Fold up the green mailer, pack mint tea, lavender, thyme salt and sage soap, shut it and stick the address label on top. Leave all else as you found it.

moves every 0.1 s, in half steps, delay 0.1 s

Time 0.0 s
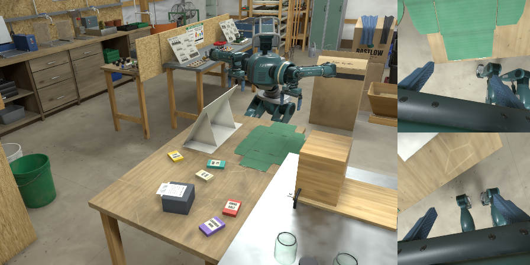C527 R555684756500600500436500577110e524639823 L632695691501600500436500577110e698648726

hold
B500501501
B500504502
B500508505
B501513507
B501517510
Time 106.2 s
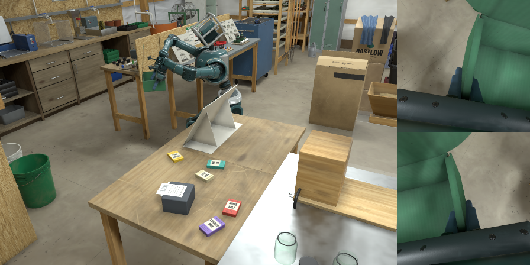C527 R396689847450586492484500599009e439629925 L407689787452587492484501599009e478645731

B546502529
B550503531
B554503533
B557503535
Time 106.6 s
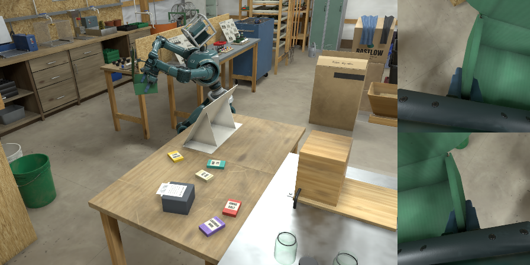C527 R378689832451586488476500597009e414629914 L394689773453587488476501597009e469645723

B560503537
B563504539
B566504541
B569504543
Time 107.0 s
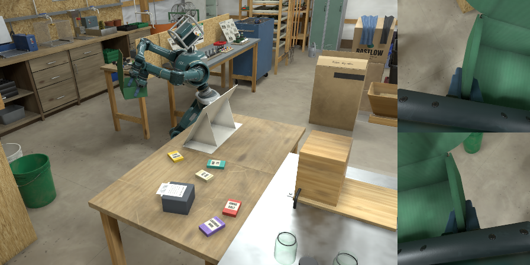C527 R356689810453586482465500594009e384629896 L378689754454587482466501594009e459645713

B571504544
B572505545
B574505546
B576505547
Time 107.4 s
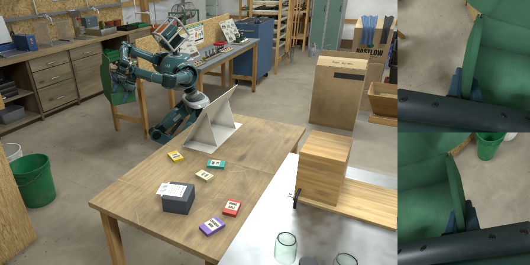C527 R333689782456587477454500589009e351629871 L363689729457587477454501589009e448645699

B577505547
B578505548
B578506549
B579506549
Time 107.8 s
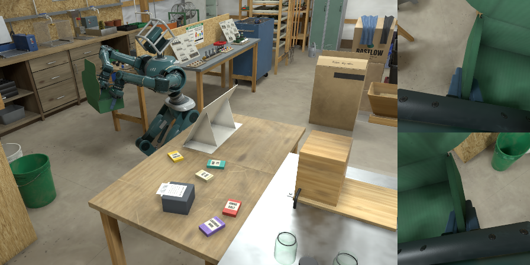C527 R313689748459586471442500581009e318629840 L350689700461587471442501581009e439645682

B579505549
B578505549
B578505548
B577505548
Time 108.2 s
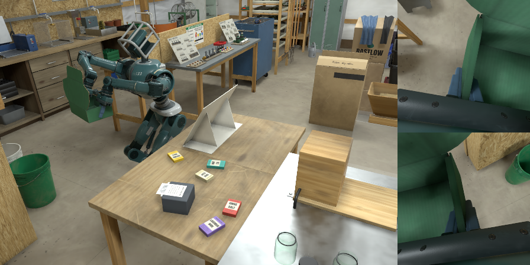C527 R298689712464587465431500572009e290629802 L341689669465587466431501572009e432645663

B577505547
B575505547
B574505545
B572505544
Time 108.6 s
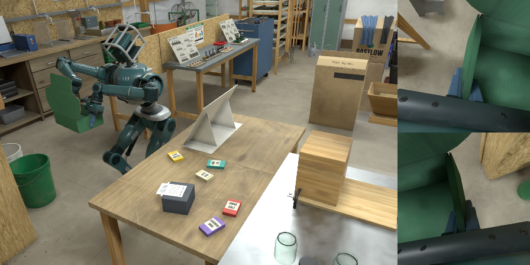C527 R288689674469587461422500562009e268629763 L337689638470587461422501562009e427645645

B570505543
B567504542
B564504540
B562503539
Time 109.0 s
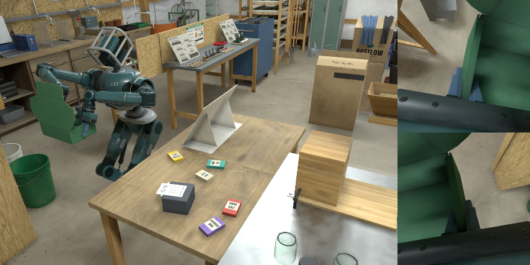C527 R284689639474587457415500552009e252629724 L336689609475587458415501552009e425645627

B559503537
B556503535
B552503532
B549503530
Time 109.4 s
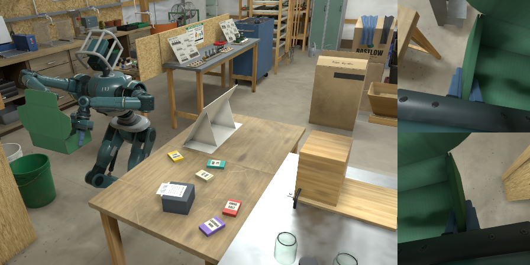C527 R283689610479587455410500543009e243629690 L339689586480587456410501543009e426645612

B545502528
B542502526
B537501523
B533501520
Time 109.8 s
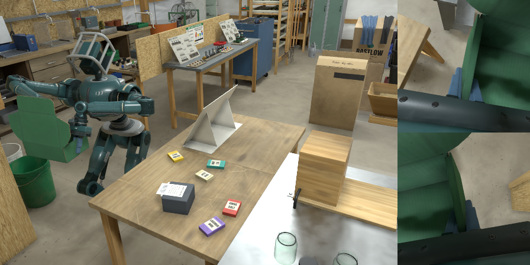C527 R285689588482587453406500535009e239629663 L343689568483587454406501535009e427645601

B528501517
B524501515
B520501513
B516501510
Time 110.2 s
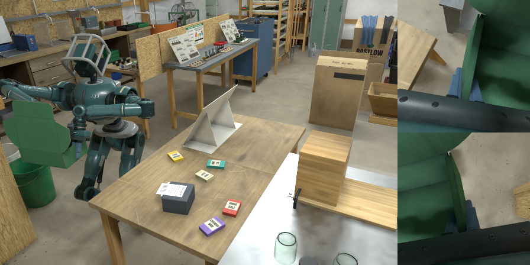C527 R287689574485587452405500531009e237629646 L346689557486587453405501531009e428645593

B511500506
B506500503
B502500503
B502499507
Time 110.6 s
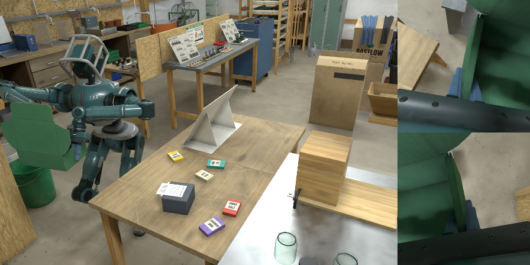C527 R288689569486587452404500529009e236629639 L347689553486587453404501529009e429645590

B504497514
B507496522
B509495530
B512494538
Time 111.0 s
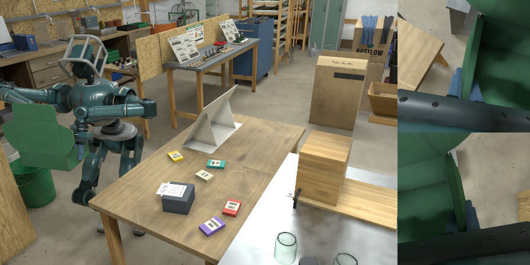C527 R293689564488586451403500523009e237629631 L352689552489587452403501524009e432645594

B514493546
B517491553
B519490559
B520490565
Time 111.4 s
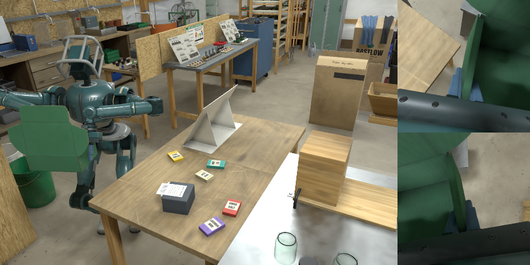C527 R304689555495586450401500511009e240629617 L365689550495587451401501511009e438645600

B522490570
B523489575
B525488579
B525487582
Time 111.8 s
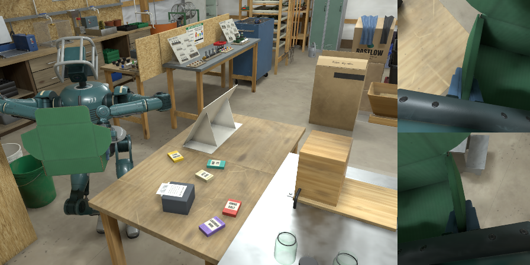C527 R326689542505587450400500490009e249629590 L386689550505587451400501490009e446645613

B526487584
B527487586
B528487587
B527487587
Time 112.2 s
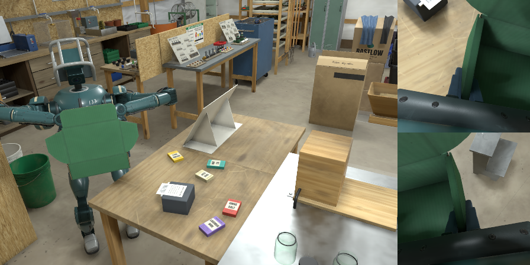C527 R353689533517586453406500466009e267629562 L410689555517587454406501466009e453645632

B527487586
B527487585
B526488583
B525488580
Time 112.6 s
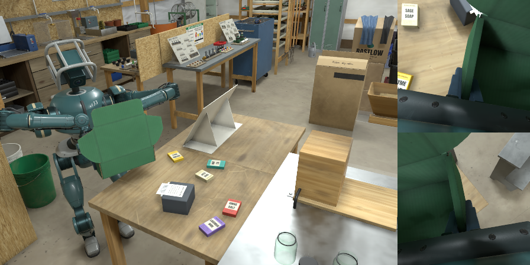C527 R383689531528587459417500444009e292629538 L432689567528587460417501444009e455645651

B523489576
B522489572
B521490566
B519490561
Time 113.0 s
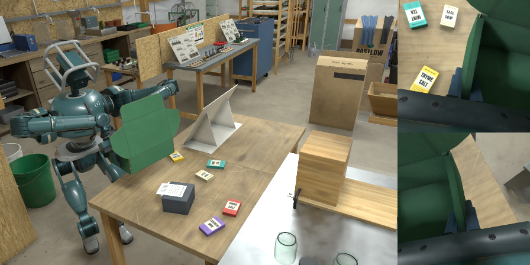C527 R408689536536587466431500427009e319629522 L449689581536587467431501428009e452645669

B517491554
B514492548
B512493541
B510495533
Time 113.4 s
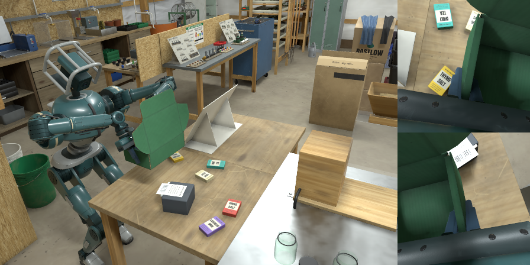C527 R425689542541587472443500418009e341629515 L458689593541587473443501418009e448645681

B508496525
B505497517
B503498509
hold
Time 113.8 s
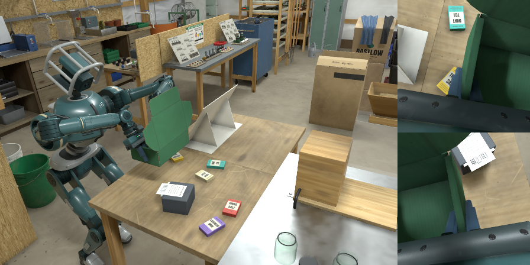C527 R432689546543587474449500414009e351629512 L462689599542587475449501414009e445645687

hold
hold
R492504488 L497502499
R462524465 L472522476
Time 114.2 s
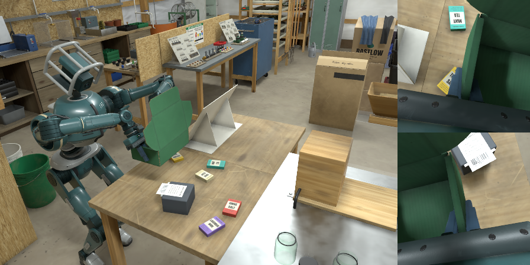C527 R432689546543586474449500414009e352629512 L462689599542587475449501414009e445645687

R433550442 L444548454497500499500
R427576436500502500500 L438572448
R440594447 L451592460
R456608462 L467608474
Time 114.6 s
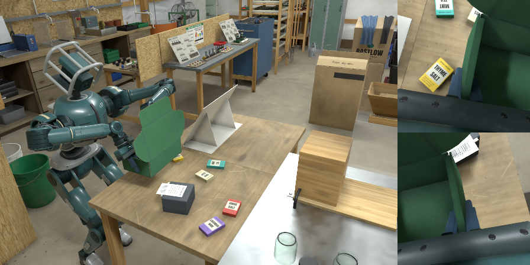C527 R421700537544586474448501414009e343633505 L451700589543587475448501414009e448647677

R467610470499502503500e490550480 L479610484
R479590479e498538487 L490588494
R489560487 L501558502
R494530492 L505528506
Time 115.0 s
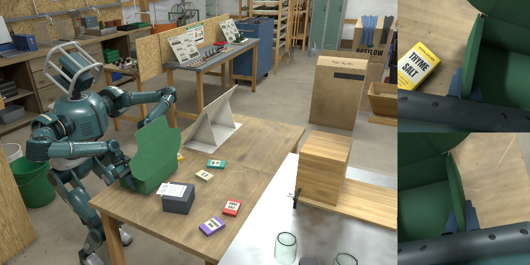C527 R416721533543586474448500415009e341644500 L446721586542587474448500415009e449658669

hold
R496508491 L505506506499500498500
hold
R500500500500500500500 L500500500500500500500
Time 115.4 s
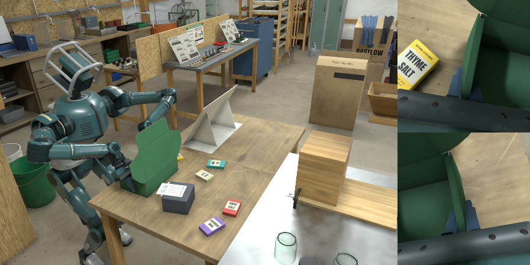C527 R416721533543587474448500415009e342645500 L446721586542587475448500415009e450659669

hold
hold
hold
R502500499500500500535 L502500499500500500540
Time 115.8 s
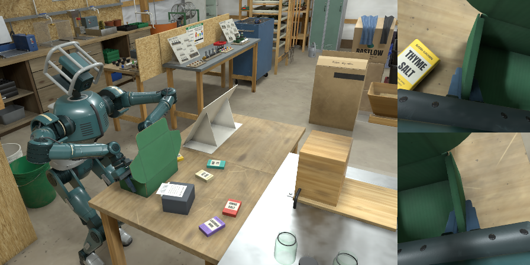C527 R416721533542587475448500414009e341645500 L446721586542587475448500415009e449659669

L502500499500500500540
L502500499499500498540
L500500500499500498540
R500502500 L500500500499500498540
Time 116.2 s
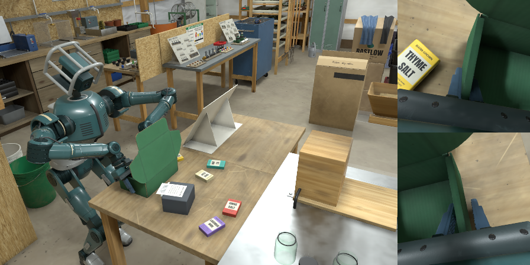C527 R416721533542587475448500414038e341645500 L446721586542587475448500415016e449659669

L500502500500500500540
L500502500500500500540
L500502500500500500540
L500502500499500498537
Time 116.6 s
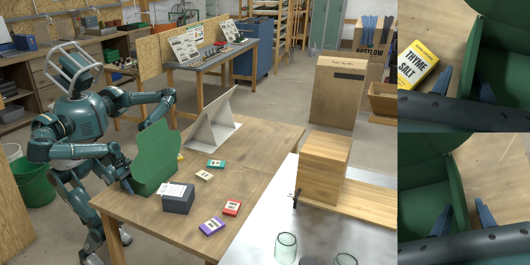C527 R416721533542587475448500414044e341645500 L446721586541588475448500415047e449658669

hold
hold
hold
R499498498 L500498500
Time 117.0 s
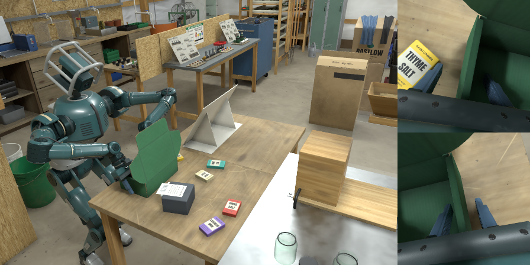C527 R416721533542587475448500414044e341645500 L446721586542587475448500415080e449658669

R496454493499502498500 L505454502499498498500
R494398487 L513396503496500497500
R492384484502500499500 L509376518495502494500
R489414483506498504500 L502396539494506487500
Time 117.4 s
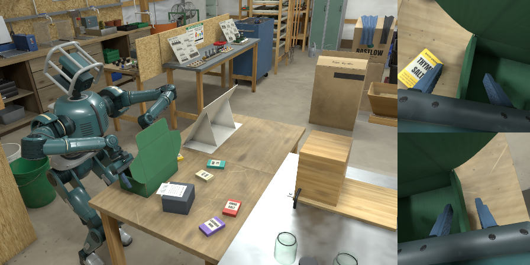C527 R415708532543587474447501415044e338640500 L448708586543586473448500415080e449654671

R487448469513496507500 L504426570496506487500
R482464455519494506500 L511442593498504492500
R476476438521494507500e431514483 L539454583511496513500
R471482425521496507500e432518485 L574458550525488537500
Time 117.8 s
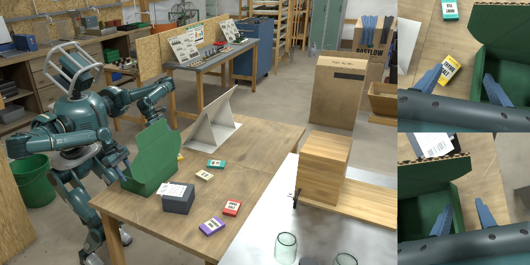C527 R411697522539591487450509414044e323638497 L451691603546585472446502416080e445647691

R470488419519496506500e438520488 L593462520532484551500
R471492420516496505500 L587466503529486548500
R471494425512496505500 L580474498525488541500
R472494427512496505500 L577478497523488538500
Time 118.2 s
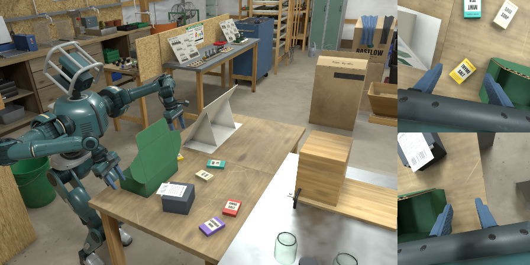C527 R406695508536593498452517414044e313642495 L467685606519598493454503411080e445644685

R470496419512496505500 L572484491521488532500
R468498409514498506500 L563492484516488523500
R465498403514498506500 L558496482513488518500
R471498420511498504500 L562508476509488509500
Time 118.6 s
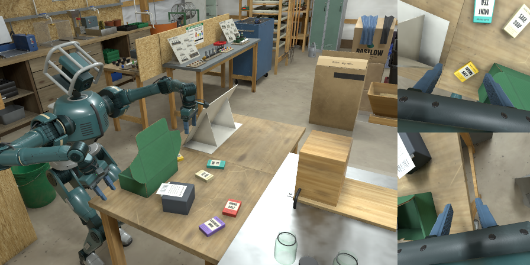C527 R399694491532594508453523415044e307646494 L481682603497600507460506408080e447642667

R484500459 L574530465497486490500
R495500489 L582558454487486475500
L585584451484486468500
L580610446486484467500
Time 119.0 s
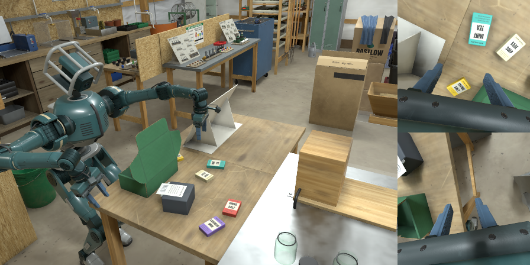C527 R396694483531594511454526415044e306648494 L496689596503600504469504405080e446644651

L576632442486484467500
L559618453487488473500
L532566475492494484500
L512518492
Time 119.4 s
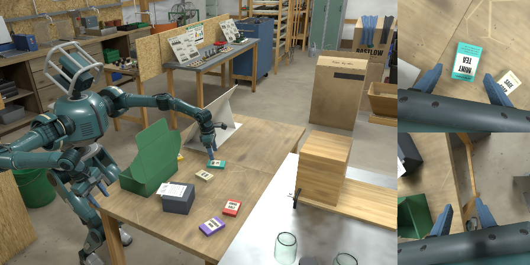C527 R396694483531594511453525415044e306648494 L509713586521598496478501402080e445657644

hold
hold
L502500499499500498500
hold
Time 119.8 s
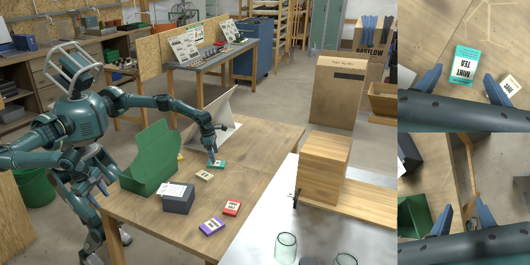C527 R396694483531594511453525415044e306648494 L509713585523597495478500402080e445658643

R502498499 L500500500
hold
hold
hold
L506522499
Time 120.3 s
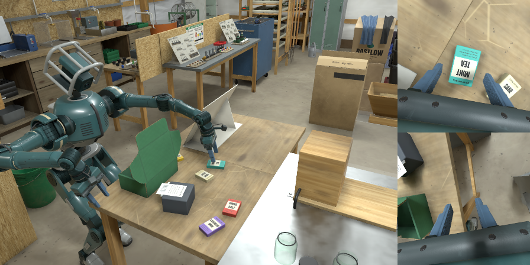C527 R396694483531594511453525415044e307647494 L509713585524597495478500402080e446658644

L513544498500502500500
L516558496500504500500
L514552497
L508532498
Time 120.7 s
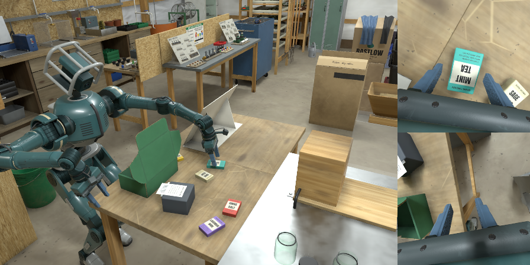C527 R396694483531594511453525415044e307647494 L511721585523597495477500403080e444662640

hold
L502500499
hold
hold
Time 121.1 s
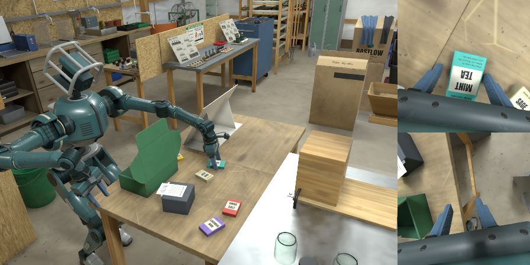C527 R396694483531594511453525415044e307647494 L513725585523597494476500403080e443665637

hold
hold
L498498501
L497496504
hold
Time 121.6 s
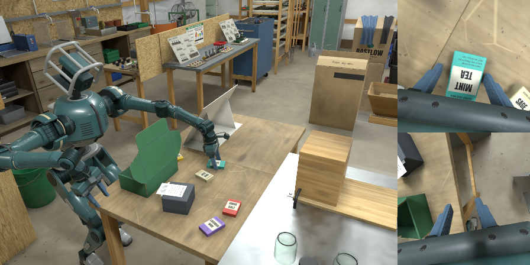C527 R396694483531594511453525415044e307647494 L512725585524597494476500403080e443665638

hold
hold
L499500498500500500464
hold
hold
